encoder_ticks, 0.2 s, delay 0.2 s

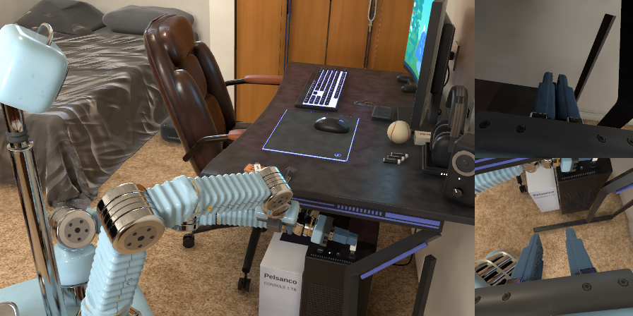R joints -38 3 -33 103 7 50 132, 519 -175 734, 40 40 -82, 71 -70 0, 34. L joints 10 98 80 38 -34 15 108, 846 -83 520, 69 -71 -14, -71 -70 0, 7. Torso joints 198. Camera -54 -1049 1473, 40 79 -47, 89 -45 0
1618,2088,1669,3225,2131,2611,3548,34,2164,3163,2954,2485,1657,2222,3281,7,198

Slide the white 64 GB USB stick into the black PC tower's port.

1618,2088,1669,3224,2131,2612,3547,34,2156,3174,2969,2466,1660,2229,3261,0,198
